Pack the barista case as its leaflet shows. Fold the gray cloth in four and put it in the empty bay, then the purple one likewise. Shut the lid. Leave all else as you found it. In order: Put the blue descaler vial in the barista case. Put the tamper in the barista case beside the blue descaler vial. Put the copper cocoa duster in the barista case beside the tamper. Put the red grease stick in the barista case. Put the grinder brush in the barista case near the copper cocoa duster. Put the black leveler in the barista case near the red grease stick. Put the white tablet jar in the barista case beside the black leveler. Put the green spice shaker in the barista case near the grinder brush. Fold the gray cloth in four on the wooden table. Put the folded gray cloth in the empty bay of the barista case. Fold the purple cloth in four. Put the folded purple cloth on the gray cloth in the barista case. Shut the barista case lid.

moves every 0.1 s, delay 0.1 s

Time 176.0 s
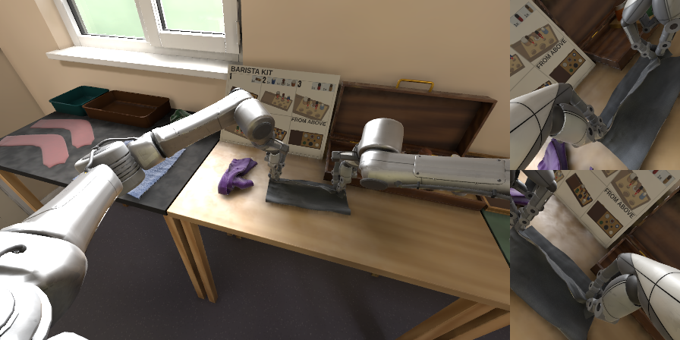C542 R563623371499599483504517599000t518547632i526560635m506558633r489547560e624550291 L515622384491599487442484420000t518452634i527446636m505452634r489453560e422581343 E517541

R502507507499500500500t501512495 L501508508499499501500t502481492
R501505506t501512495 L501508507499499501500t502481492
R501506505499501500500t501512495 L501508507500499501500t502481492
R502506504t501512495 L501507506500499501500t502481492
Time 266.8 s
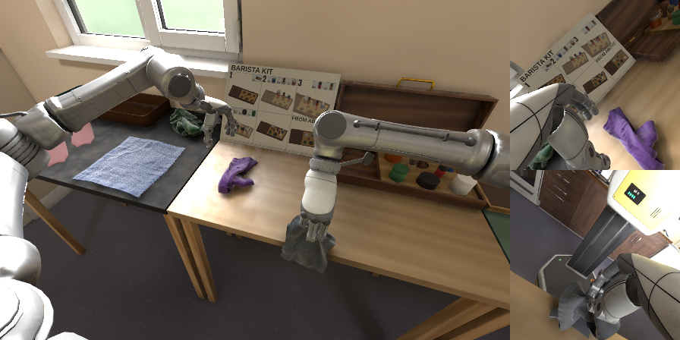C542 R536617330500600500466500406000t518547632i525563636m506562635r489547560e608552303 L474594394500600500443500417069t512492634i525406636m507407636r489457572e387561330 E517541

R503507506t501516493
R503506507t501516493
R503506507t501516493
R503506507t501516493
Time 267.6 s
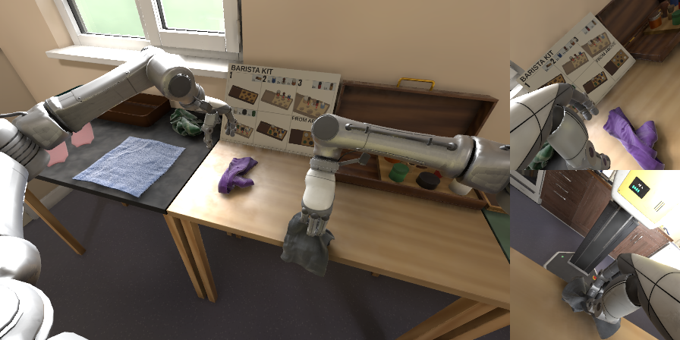C542 R538623337500600500466499406000t518547632i525563636m506562635r489547560e605556305 L474594394500600500443500417069t512492634i525406636m507407636r489457572e387561330 E517541

R503503509t501516493e492504504
R504503509t501516493e492505504
R504503508t501516493
R504504508t501516493
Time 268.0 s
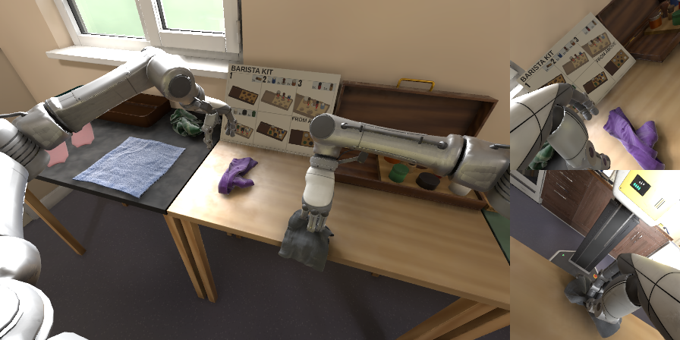C542 R540625341500600500466499406000t518547632i525563636m506562635r489547560e603556306 L474595394500600500443500417069t512492634i525406636m507407636r489457572e387561330 E517541

R503503508t501516493
R503503506t501516493
R502501503t501516493
R501500501t501516493
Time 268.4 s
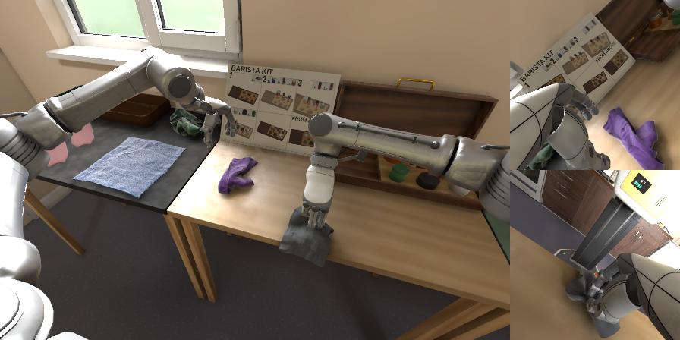C542 R541627345500600500466500406000t518547632i525563636m506562635r489547560e601558307 L474595394500600500443500417069t512492634i525406636m507407636r489457572e387561329 E517541

Rt501516493
Rt501516493
Rt501516493 Li500499500
R501499499t501516493 L501499497i500501500
R501500500t501516493 L503500494501501500500i500499500
R502500502t501516493 L505501488501502499500t500499500m500501500
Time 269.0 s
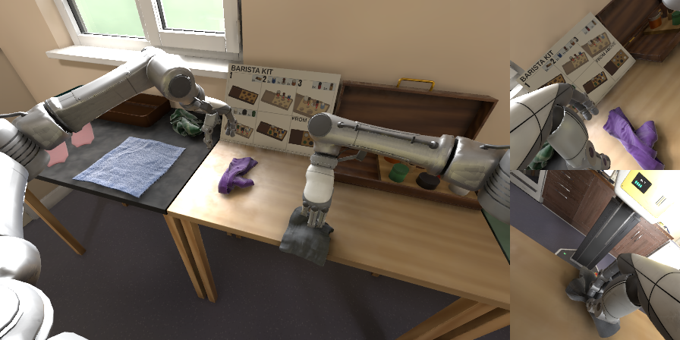C542 R541627345500600500466500406000t518547632i525563636m506562635r489547560e601558307 L474595394500600500443500417069t512492634i525406636m507407636r489457572e387561329 E517541

R502501503t501516493 L508501483502503498500t500493500i500502500m500503499r500500499
R502501503t501516493 L511502476503504497500t500499500i500501500m500502500
R501500502t501516493 L514503470503505497500t500500499i500499500
R502500502t501516493 L515504466503506497500t500495500i500502500m500503500
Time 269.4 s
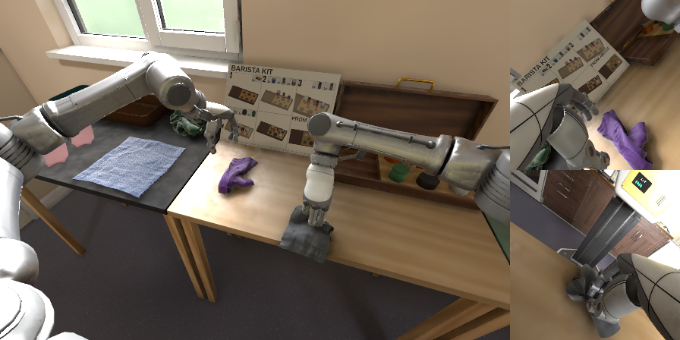C542 R541627347500600500466500406000t518547632i525563636m506562635r489547560e600558307 L478596387502600503440504420064t512488634i525407636m507409635r489457571e385562327 E517541

R502500502t501516493 L516505464504507496500t500498500i500501500m500502500
R501500501t501516493 L517505463504507496500t500498501i500504500m500503500
Rt501516493 L517505463503507496500i500504500
Rt501516493 L517505462503507496500t500498500i500504500m500503500
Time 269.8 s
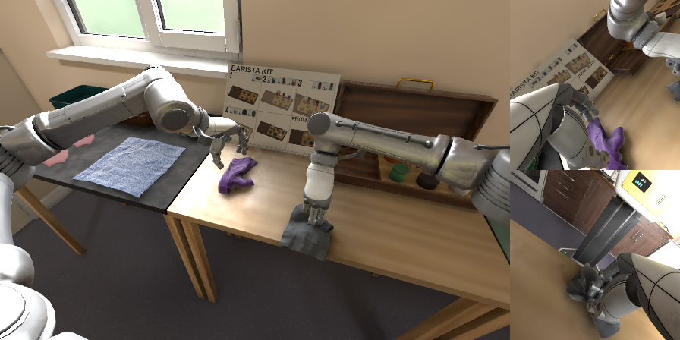C542 R542628348500600500466500406000t518547632i525563636m506562635r489547560e599559308 L484598373508599509433512426061t513486634i525408636m507411635r489457571e382564324 E517541

R501499499t501516493 L517505463504506496500t500501500i500499500m500501500
Rt501516493 L517506463504506496500t500495499i500502499m500503499
Rt501516493 L517507463503507496500t500499500i500502500m500502500
Rt501516493 L517509464504506496500t501497500i500505500m500503500
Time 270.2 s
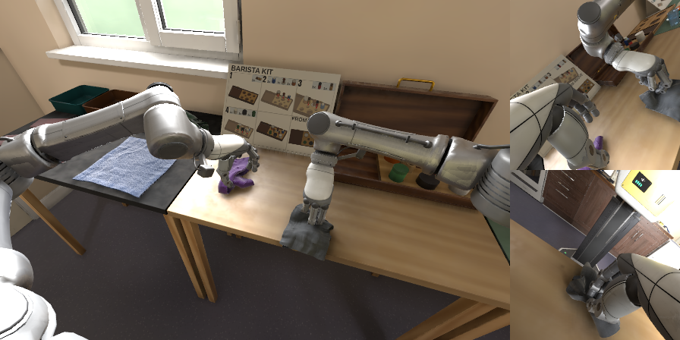C542 R542627348500600500466500406000t518547632i525563636m506562635r489547560e599559308 L492600358515598514428520434057t513485634i525411635m507414635r489457571e380567323 E517541

Rt501516493 L516512466504505495500t500497500i500502500m500501500
Rt501516493 L516517468504505494500t501491499i500504500m500504499r500500498e503529494
Rt501516493 L516520470505505493500t500499500m500501500r500500501
Rt501516493 L516523471506504493500t500498500m500502500r500500501
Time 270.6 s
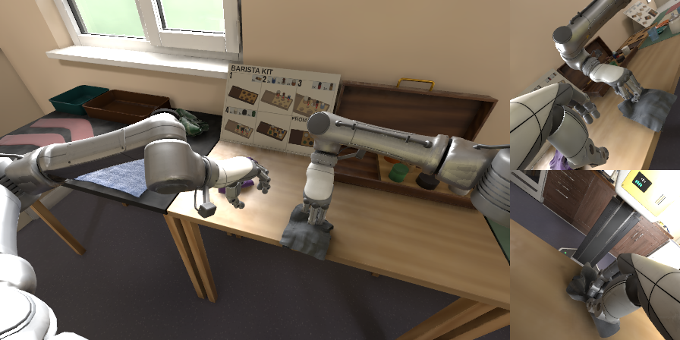C542 R542627348500600500466500406000t518547632i525563636m506562635r489547560e599558308 L499606344523596518424529441048t514480634i525415635m507417635r489457570e381576321 E517541

Rt501516493 L516524471505503493500t500502500m500499501
Rt501516493 L516524470505503492500t500501500m500500501
Rt501516493 L515524471505503492500i500501500e504545473
Rt501516493 L514524473505503493500m500501500e504547467
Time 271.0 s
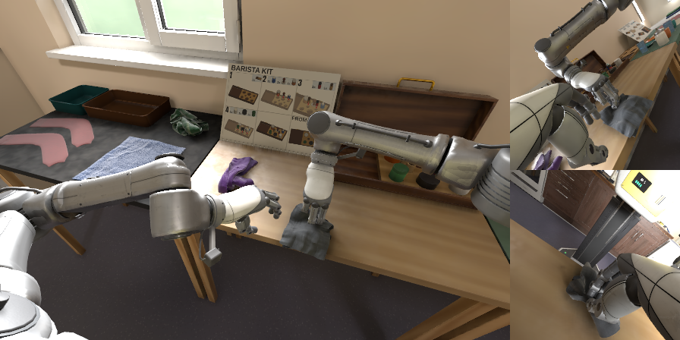C542 R542627348500600500466500406000t518547632i525563636m506562635r489547560e599558308 L506616333534591524426542448046t514479634i525418635m507417635r489457571e383592315 E517541

Rt501516493 L513525477505503494500e506548461
Rt501516493 L511524485504502496500e506542461
Rt501516493 L508522493e506532468
Rt501516493 L505517499e505519480
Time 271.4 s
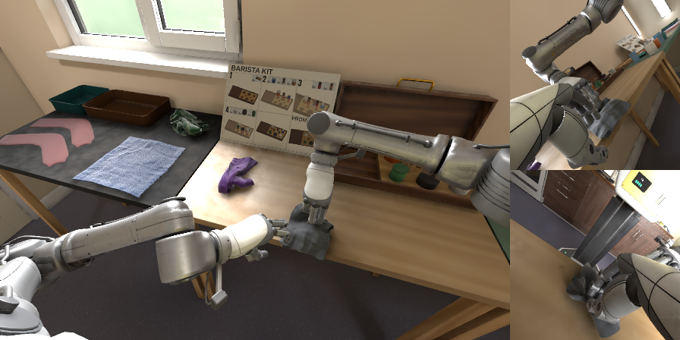C542 R542627348500600500466500406000t518547632i525563636m506562635r489547560e599559308 L512626324543586528428552454046t514480634i525418635m507418636r489457571e385612299 E517541

Rt501516493 L503512500
Rt501516493 L502506500
Rt501516493
Rt501516493
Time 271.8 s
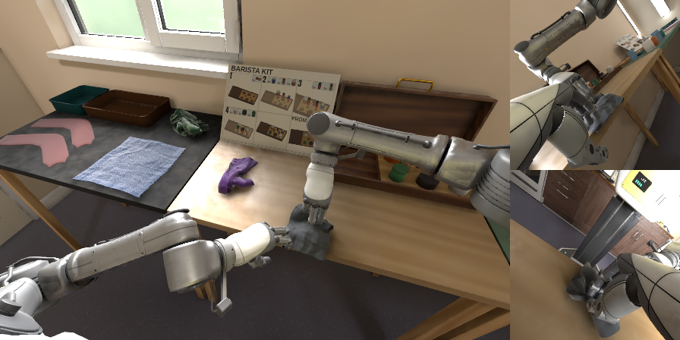C542 R542628348500600500466500406000t518547632i525563636m506562635r489547560e599559308 L513632324543585528428552454045t514480634i525418635m507418636r489457571e387617293 E517541

Rt501516493
Rt501516493
R500500498500499500500t501516493
R500501496500498500500t501516493
R500501495500497500500t501516493
R500501495500497500500t501516493
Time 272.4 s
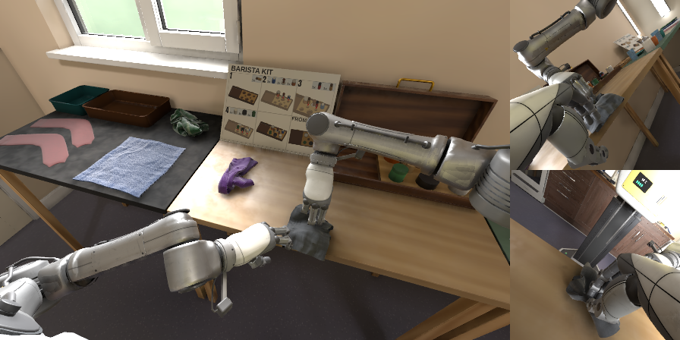C542 R541628348500600500468500405000t518547632i525563636m506562635r489547560e599559308 L513632324543586528428552454045t514480634i525418635m507418636r489457571e387617293 E517541

Rt501513494i498489496m500492496r500499501
R500500497t500503498i499495498m500497498r500498505
Rt498493501i500500499m500502500r500500507
Rt498490502i501502500m500503501r500498509
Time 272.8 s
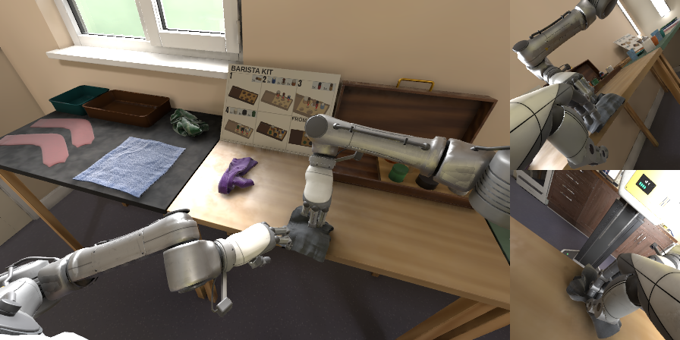C542 R541628347500600500470500405000t518546632i525563635m507561635r489545562e599559308 L513632324543586528428552454045t514480634i525418635m507418636r489457571e387617293 E517541

Rt498490502m500504501r500499505
Rt499495502m500502501r500498503
Rt499496500i500504500m500503500
Rm500503500
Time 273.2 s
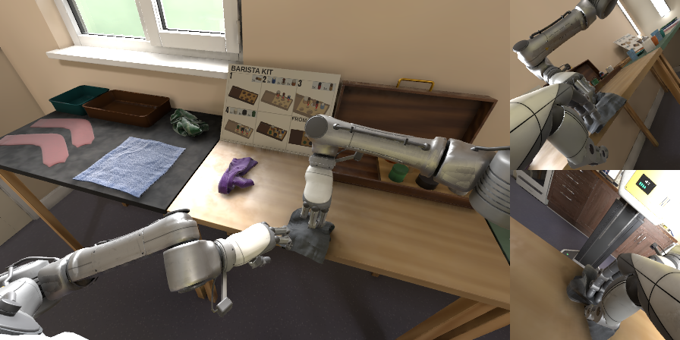C542 R541628347500600500470500405013t516536634i526564635m507565635r489544570e599559308 L513632324543586528428552454045t514480634i525418635m507418636r489457571e387617293 E517541

hold
hold
Rt499497500i500503500m500503500
hold
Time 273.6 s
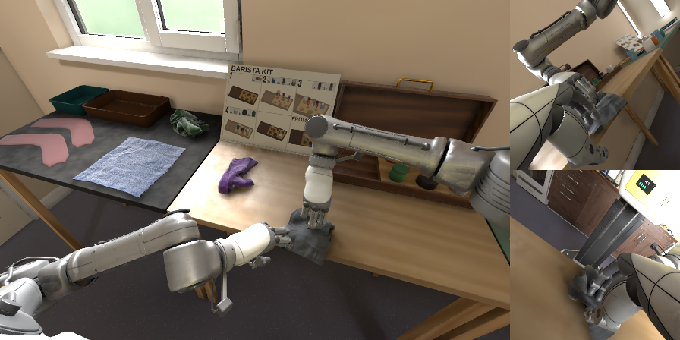C542 R541628347500600500470500405018t516533634i526568635m507568635r489543571e599559308 L513632324543586528428552454045t514480634i525418635m507418636r489457571e387617293 E517541

hold
hold
R500497499t500499500i500501500m500501500
R500494499
R501489499501501500500t500498500i500503500m500502500
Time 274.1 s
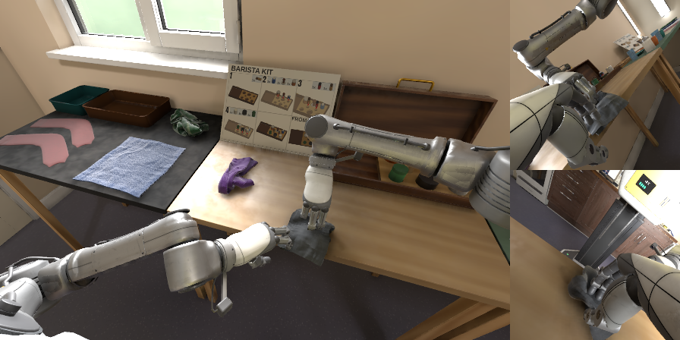C542 R541628347500600500470500405024t515531634i526570635m507571635r489543571e599559308 L513632324543586528428552454045t514480634i525418635m507418636r489457571e387617293 E517541

R501485499t500499500i500501500m500501500
R501482499500502500500t499497500i500503500m500503500
R501482498t500499500i500501500m500501500e500489501
R501484498500503500500t499497500i500503500m500503500e502488500
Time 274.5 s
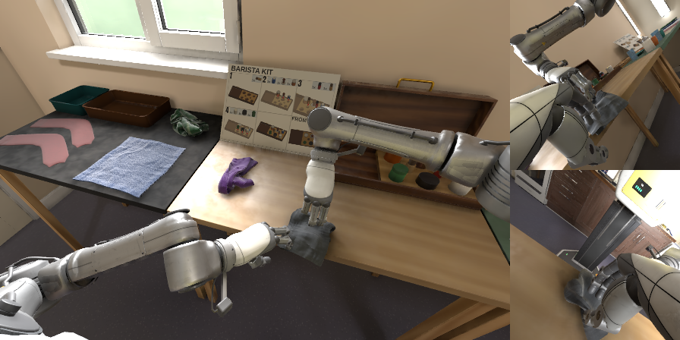C542 R541623347500600500469500405028t515529634i526573635m507573635r489543571e600556308 L513632324543586528428552454045t514480634i525418635m507418636r489457571e387617294 E517541

R502486498500505500500t500499500i500501500m500501500
R504488496499507501500t499497500i500503500m500503500
R507489496499510501500t500499500i500501500m500501500
R508493494499513501500t500498500i500502500m500502500
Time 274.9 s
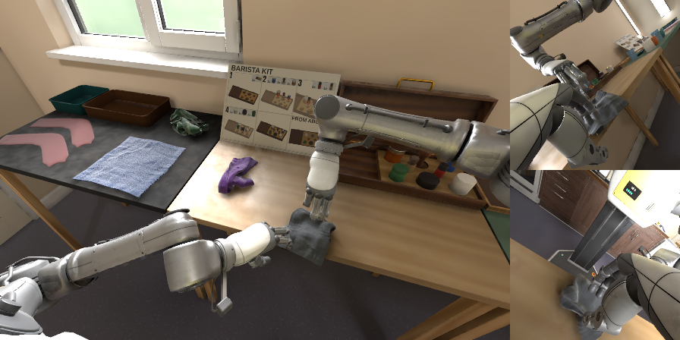C542 R542616346500600500462500407033t515527634i526575635m507575635r489543571e603552307 L513632324543586528428552454045t514480634i525418635m507418636r489457571e387617294 E517541

R510495493500516501500
R511496492499517502500t500498500
R511497492499518502500
R511497492499518502500i500501500m500501500e521498485
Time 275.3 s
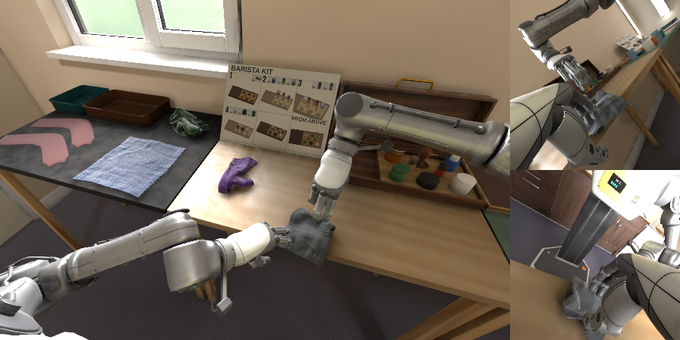C542 R546614344498600499443498418036t514525634i526577635m507577636r489543571e612551302 L513632324543586528428552454045t514480634i525418635m507418636r489457571e387617294 E517541

R511496492499518502500
R511496492499517502500t500499500i500501500m500501500
R510496492499517502500
R511497492499518501500t500498500i500501500m500501499
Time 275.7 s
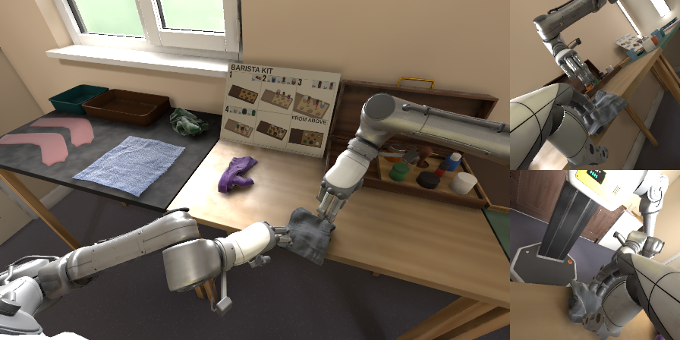C542 R550612341496600498424496436038t514524634i526578635m507578636r489543571e621549294 L513631324543586528428552454045t514480634i525418635m507418636r489457571e387617294 E517541

R511496493499518501500t500499500m500501499
R511496493499518502500t500498500i500501500m500502500e519494481
R510497492499517502500t500499500
R510497492499517502500t500499500i500501500
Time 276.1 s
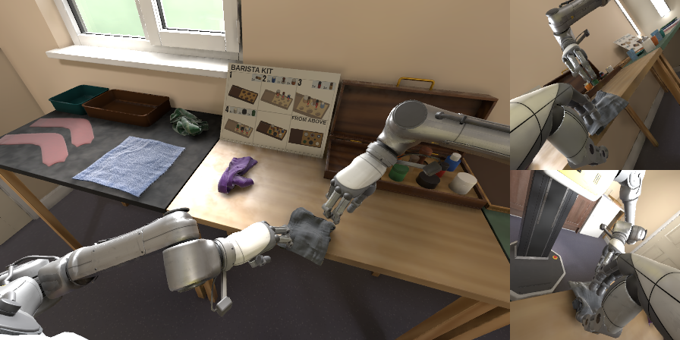C542 R554611339493600498409493458041t514522634i526579635m507579635r489543571e630548285 L513631324543586528428552454045t514480634i525418635m507418636r489457571e386617294 E517541

R510497492500518502500i500501500
R509496492500518502500t500499500i500501500m500501500
R508498491500517502500
R505500491500517503500t500499500i500501500m500501500
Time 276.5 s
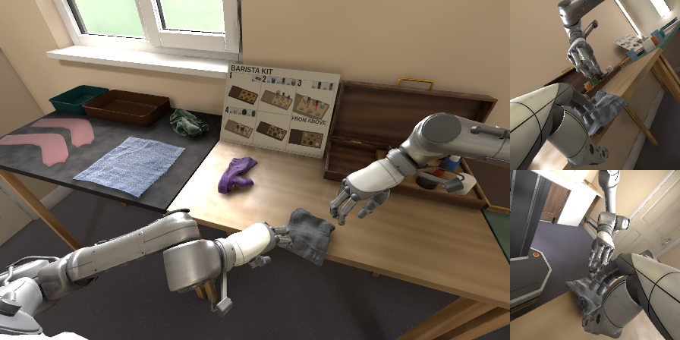C542 R558611336491600500402491483043t514521634i526580635m507581635r489543571e638546275 L513632324543586528428552454045t514480634i525418635m507418636r489457571e386617294 E517541

R502502490501517504500e512495479
R498504489502517505500t500499500i500501500m500501500
R495505488503516505500
R494506488503516505500t500499500i500501500
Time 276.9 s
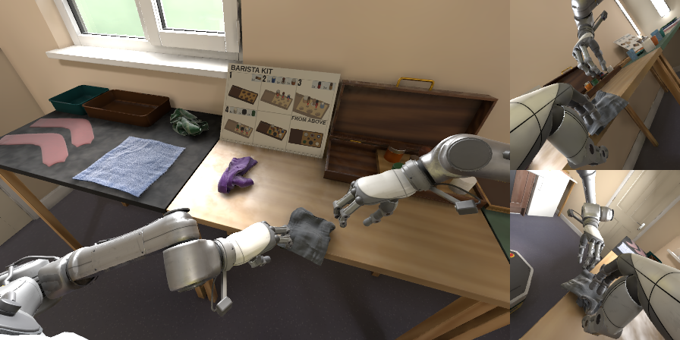C542 R559611332486599503401486508045t514521634i526581635m507582635r489543571e644543266 L513631324543586528428552454045t514480634i525418635m507418636r489457571e386617294 E517541

R493508487503517506500
R493508488504517506500t500499500i500501500m500501500
R492508487504516506500
R491507486503515506500t500499500i500501500e510533477
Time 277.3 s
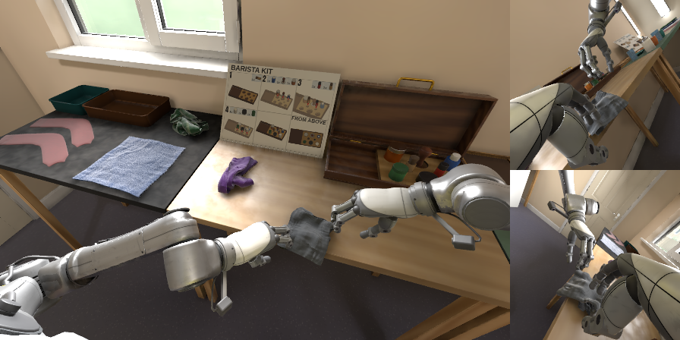C542 R556614328480597512408478531046t514520634i526582635m507582635r489543571e647541257 L513631324543586528428552454045t514480634i525418635m507418636r489457571e386617294 E517541

R490507486503515507500e510555471 Le501498501
R491508487504516506500t500499500m500501500e506566468
R491509487504517506500e500570467
R492509488504517506500t500499500i500501500
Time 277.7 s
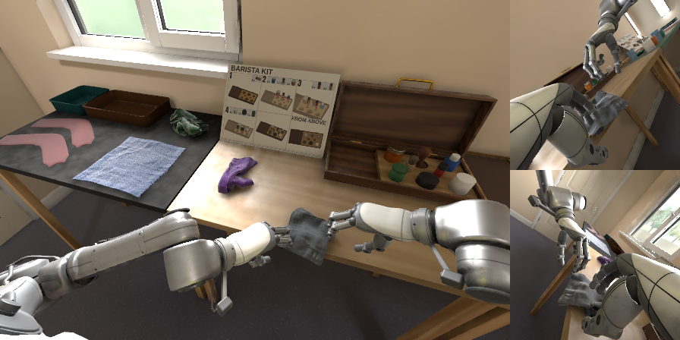C542 R552618323476595521419468549048t513519634i526583635m507583635r489543571e651560246 L513632324543586528428552454045t514480634i525418635m507418636r489457571e386617294 E517541

R492509489504517506500
R492509489504518506500t500499500
R493509489504518506500e482555472
R493511490504518505500t500499500i500501500m500501500e482545477
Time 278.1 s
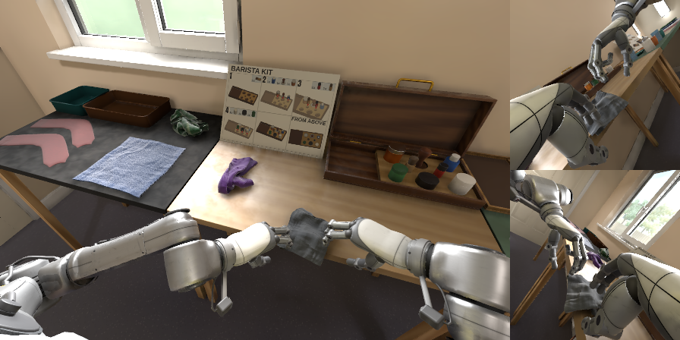C542 R548621318473591531436459565049t513518634i526584635m507584635r489543571e647588233 L513632324543586528428552454045t514480634i525418635m507418636r489457571e386617294 E517541

R491514491504517504500e476549477
R491516494504516504500
R493517498504514503500
R495516500504510501500
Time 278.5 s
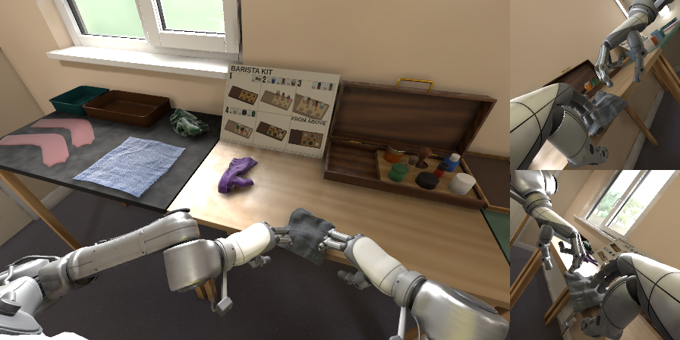C542 R545626315476587542457451576051t513517634i526584635m507585635r489543571e637608222 L513632324543586528428552454045t514480634i525418635m507418636r489457571e386617294 E517541

R496512500503507500500
R498507500
hold
hold
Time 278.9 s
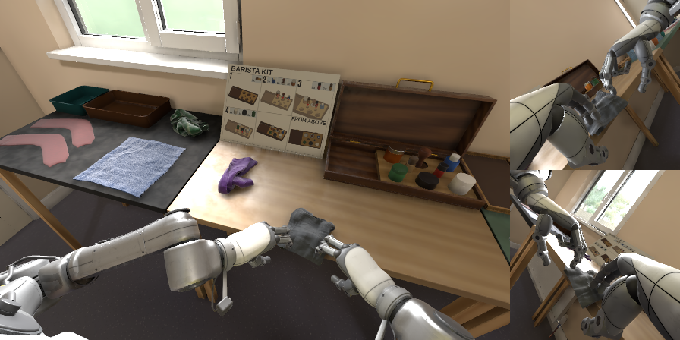C542 R544631316479585548467448578051t513517634i526585635m507585635r489543571e628620216 L513632325543586528428552454045t514480634i525418635m507418636r489457571e387617295 E517541

hold
R499499499
Lt500502500i500498500m500498500
L502500500
R500499499 L506501502
L510503505t499504500i500496500m500496500
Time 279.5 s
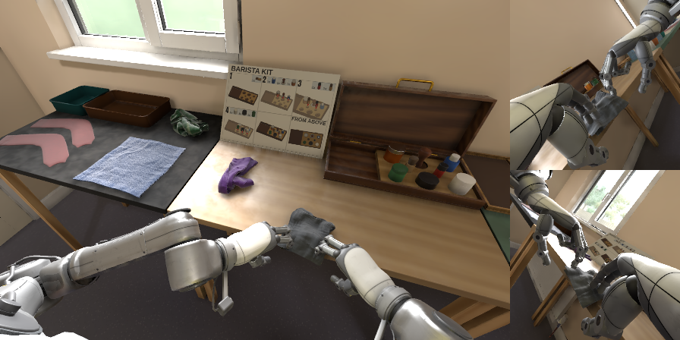C542 R543632316480585548466448578051t513517634i526585635m507585635r489543571e628620216 L514632325543586528428552454049t513481634i525417635m507417636r489457571e387617295 E517541

L513503506t500502500i500499500m500499500
L515503506t499504500i500496500m500496500
L515503506t500501500i500499500m500499500
L513502505t499504500i500496500m500496500
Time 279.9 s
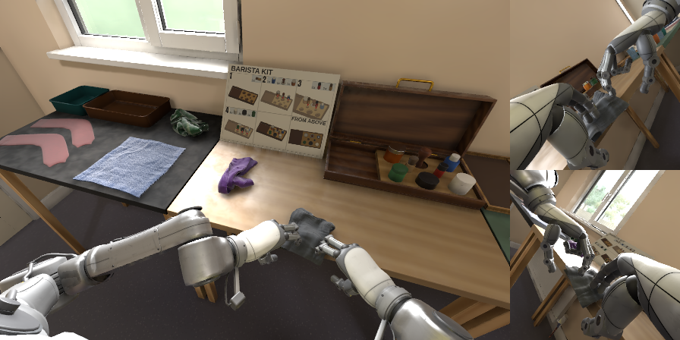C542 R543632316480585548466448578051t513517634i526585635m507585635r489543571e628620216 L519634328543586528428552454055t513485634i525413635m507413636r489457571e392620297 E517541

L510501505t499505500i500495500m500495500
L509499505500500499500m500496500
L508499505
L508499504
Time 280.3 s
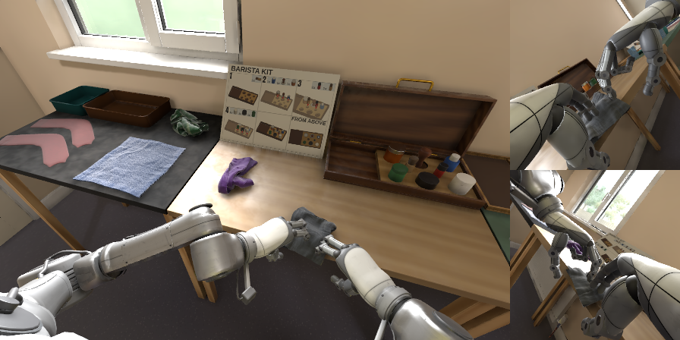C542 R543632316480585548466448578051t513517634i526585635m507585635r489543571e628620216 L524635330544585528428552454065t512489634i525409635m507409636r489457571e397622300 E517541

L508498504
L507497504
L506496503
L505495502
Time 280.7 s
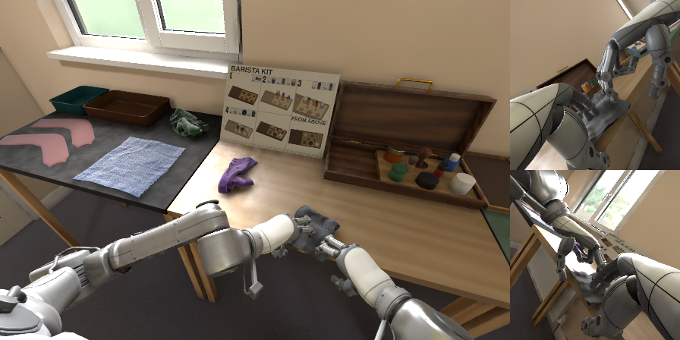C542 R543632316480585548466448578051t513517634i526585635m507585635r489543571e628620216 L527634332544585528428552454065t512490634i525408635m507409636r489457571e401623302 E517541

L504493502
L502493501
L501494500t500498500i500502500m500502500
L500495500t500495500
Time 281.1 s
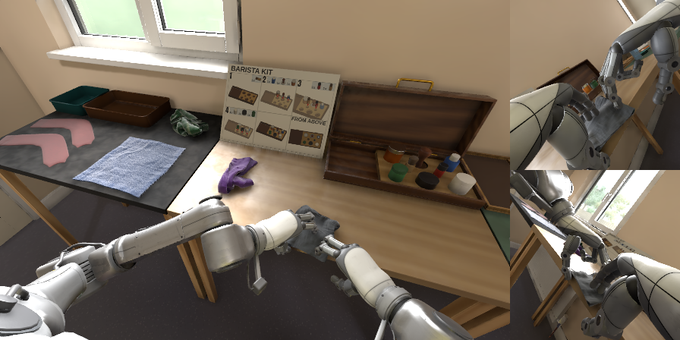C542 R543632316479585548466448578051t513517634i526585635m507585635r489543571e628620216 L529632333544585528428552454065t512490634i525408635m507409636r489457571e403622305 E517541

L499497499t501489499i500505500m500505499r500500498
L498498499t500498500i500502500m500503500r500500501
L497498499t500498500i500502500m500502500r500500501
L497498499t500494500i500504500m500504500r500500499
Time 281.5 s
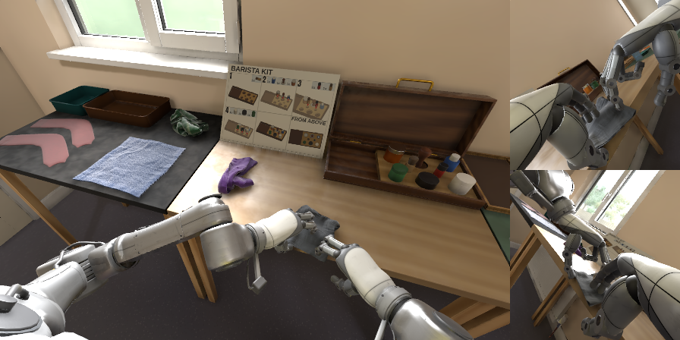C542 R543632316479585548466448578051t513517634i526585635m507585635r489543571e628620216 L528631333544585528428552454055t513484634i525412635m507413635r489457571e403622305 E517541

L498498498t500492499m500504499r500500497
L498498498t500491499i500505499m500505499r500500497
Lt500495500i500504500m500504500r500500497
L498499499t500495500i500504500m500504500r500499497
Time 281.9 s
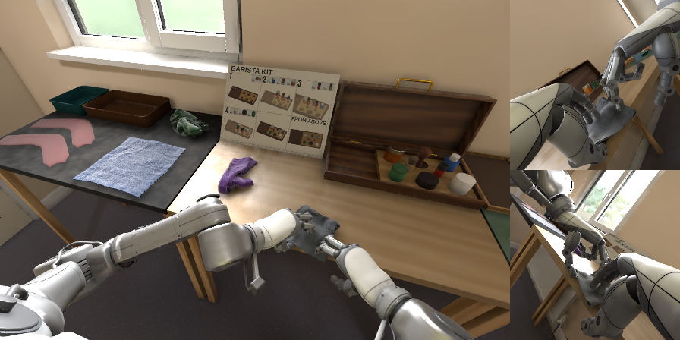C542 R543632316479585548466448578051t513517634i526585635m507585635r489543571e628620216 L527630333544585528428552454042t514476633i525417635m507418634r489457568e402622305 E517541

L498499499t500496500i500503500m500503500
L498498499t500496500i500503500m500503500
L498498499t500496499i500503500m500503500
L497498499t500495499i500503500m500503500
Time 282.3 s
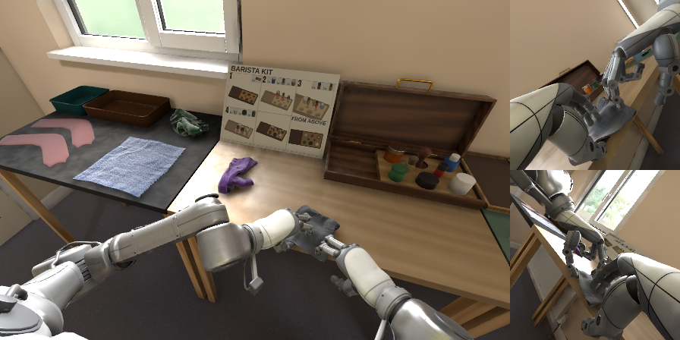C542 R543632316479585548466448578051t513517634i526585635m507585635r489543571e628620216 L527630332544585528428552454035t515473634i525422635m507422635r489456566e401621305 E517541

Lt500495499i500503500m500503500
L498499499t500496500i500503500
L498499498t500496500i500503500m500503500
L497499498t500495499i500503499m500504499
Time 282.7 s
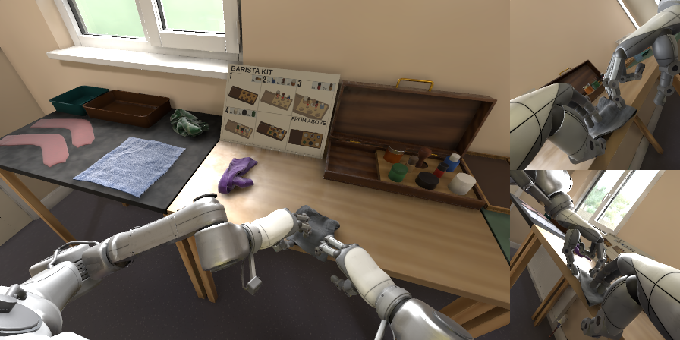C542 R543632316479585548466448578051t513517634i526585635m507585635r489543571e628620216 L526630332544585528428552454027t516468633i525426635m507426635r489456566e401621305 E517541

L497500498t500502501i500501500m500501501r500501506
L498501498t500501502i500503501m500503501
L498501498m500503501
L498501498t501497500i500505500m500505500r500500501
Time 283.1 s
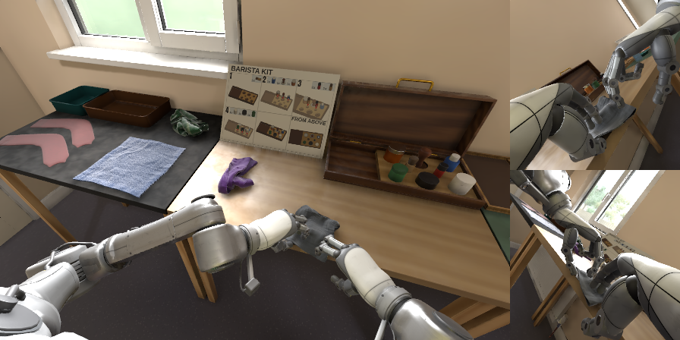C542 R543632316479585548466448578051t513517634i526585635m507585635r489543571e628620216 L525630332544585528428552454023t515468634i525428636m507429635r489457571e400621304 E517541

L497500498t501495500i500506500m500505500
L497500498i500506500m500505500
L497501499t500495499i500503499m500502499r500500499
L498501499t501486495i499507497m500507497r500500497
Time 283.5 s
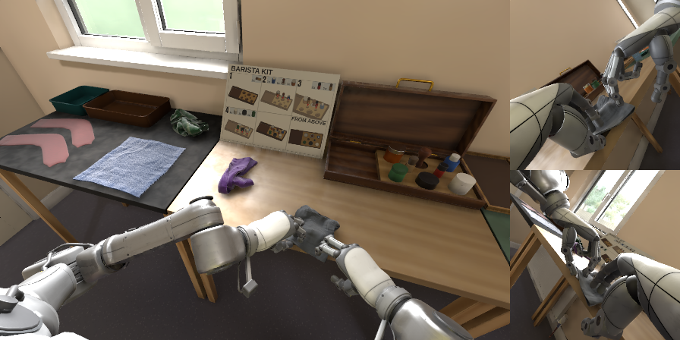C542 R543632316479585548466448578051t513517634i526585635m507585635r489543571e628620216 L524630331544585528428552454012t516463635i525435636m507435635r489457572e398620303 E517541

L498501498t502478492i499510496m499510495r500500497
L497501498t502481493i499509497m499509496r500500497
L497501498t501485494r500500497
Lt501485494r500500497
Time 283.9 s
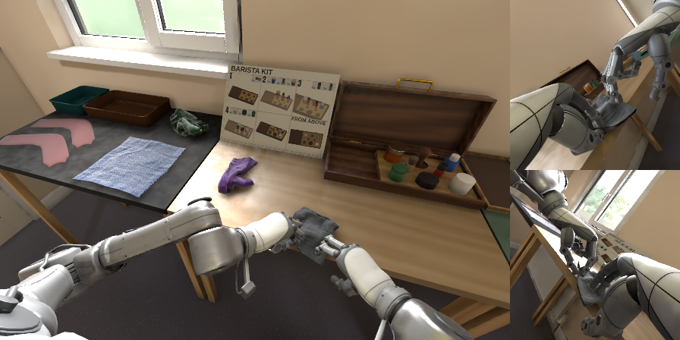C542 R543632316479585548466448578051t513517634i526585635m507585635r489543571e628620216 L523631331544585528428552454000t518454632i526438634m506440633r489457568e397620303 E517541

Lt501485494r500500497
Lt501485494i498509497r500499497
Lt501485494m500507498r500499497
Lt501485494r500499497
Lt501484494i498510497m500507497
Lt501484494m500507497r500499498
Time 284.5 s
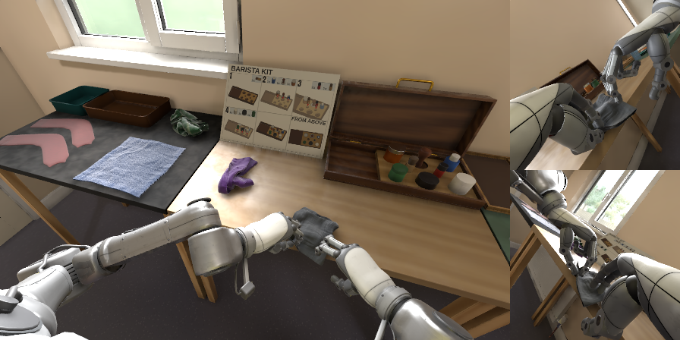C542 R543632316479585548466448578051t513517634i526585635m507585635r489543571e628620216 L523631331544585528428552454000t518455632i525438635m506441634r489455562e397620302 E517541

Lt501483493
Lt501483492i498511496m499508496r500498499
Lt501483492
L499500500t501483492
Lt501482493
Lt501482493
Lt501482493
Lt501483493
Lt501483493
R499500500500501500500t500499500i500501500m500501500 Lt501483493
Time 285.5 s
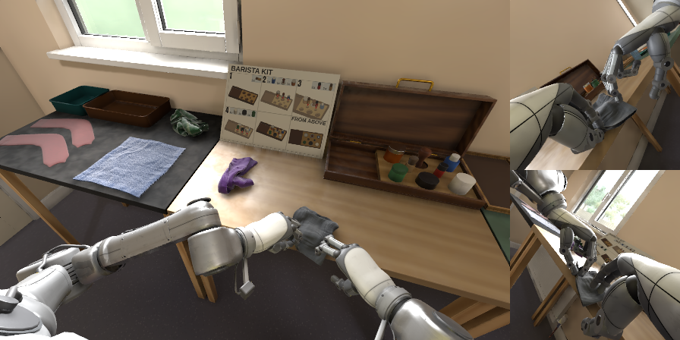C542 R543632316479585548466448578051t513517634i526585635m507585635r489543571e628620216 L523631331544585528428552454000t518455633i525438635m506441634r489453560e397620302 E517541

R498501502500502500500 Lt501483493
R496502504500503500500t499497500i500503500m500503500 Lt501483493
R494502506500504500500 Lt501483493
R493503507500505500500t499497500i500503500m500502500 Lt501483493
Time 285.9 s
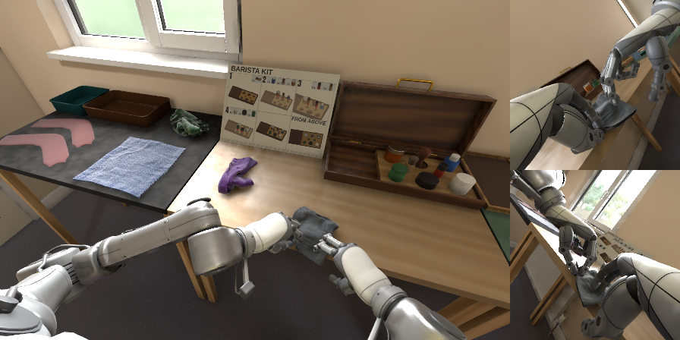C542 R542632317481585549469448579055t513515634i526587635m507587635r489543571e626622217 L523631331544585528428552454000t518455633i525438635m506441634r489453560e397620302 E517541

R493504508500506500500t499497500i500503500m500503500 Lt501483493
R493504508500506500500 Lt501483493
R493504508500505500500t499496500i500503500m500504500 Lt501483493
R494503508500504500500t500498500m500502500 Lt501483493
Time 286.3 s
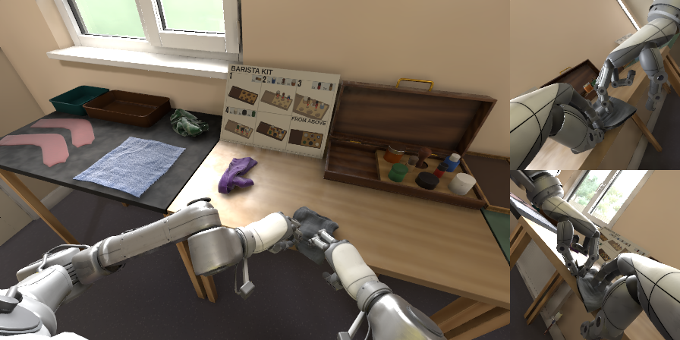C542 R540634321485585550476448582062t512512634i526590635m507590635r489543571e618628220 L523631331544585528428552454000t518455633i525438635m506441634r489453560e397620302 E517541

R495501508500503500500t500498500i500502500m500502500 Lt501483493
R496500508 Lt501483493
R497499508501501500500t500499500 Lt501483493
R498498508 Lt501483493
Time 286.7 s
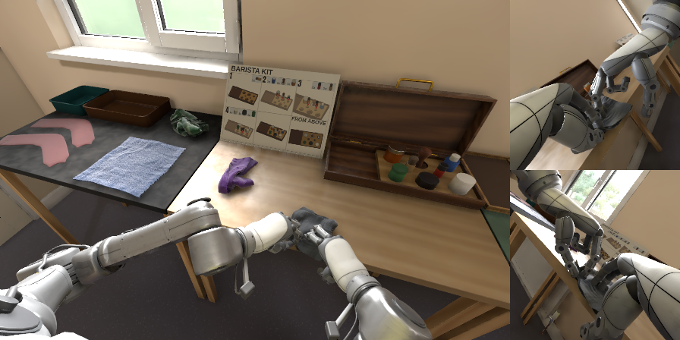C542 R538635325487585550479448583066t512510634i526592635m507592635r489543571e613632223 L523631331544585528428552454000t518455633i525438635m506441634r489453560e397620302 E517541

R498498509 Lt501483493
R497498509 Lt501483493
R497498508 Lt501483493
R498498507e501498512 Lt501483493
